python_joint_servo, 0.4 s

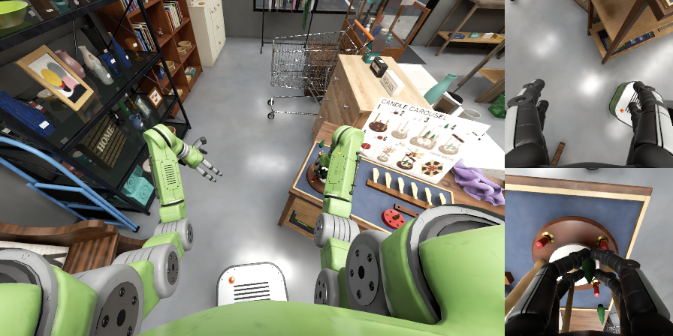R joints 23 -10 63 59 129 135 46, 496 -376 82, 9 -6 -99, 50 87 0, 0, tips 18 -5 146, 18 8 146, -18 14 146, -18 -15 146. L joints 7 22 3 102 144 154 152, 560 142 128, 19 -42 -89, -88 -47 3, 126, tips 18 74 147, 18 -74 147, -18 -74 147, -18 74 147. Torso joints 762. Base. Camera 106 -8 737, 57 -6 -82, -10 -100 0
right.servo_j([0.399, -0.172, 1.097, 1.038, 2.248, 2.355, 0.811])
right.gripper.move(0.000)
right.move_thumb(0.018, -0.005, 0.146)
right.move_index(0.018, 0.008, 0.146)
right.move_middle(-0.018, 0.014, 0.146)
right.move_ring(-0.018, -0.015, 0.146)
left.servo_j([0.115, 0.386, 0.058, 1.780, 2.505, 2.689, 2.655])
left.gripper.move(0.126)
left.move_thumb(0.018, 0.074, 0.147)
left.move_index(0.018, -0.074, 0.147)
left.move_middle(-0.018, -0.074, 0.147)
left.move_ring(-0.018, 0.074, 0.147)
torso.move(0.762)
base.move(0.000, 0.000, 0.000)

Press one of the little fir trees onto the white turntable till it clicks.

right.servo_j([0.396, -0.174, 1.086, 1.045, 2.256, 2.344, 0.823])
right.move_thumb(0.018, -0.002, 0.145)
right.move_index(0.018, 0.005, 0.145)
right.move_middle(-0.018, 0.011, 0.145)
right.move_ring(-0.018, -0.011, 0.145)
left.servo_j([0.114, 0.386, 0.058, 1.779, 2.505, 2.687, 2.656])
base.move(0.000, 0.000, 0.001)
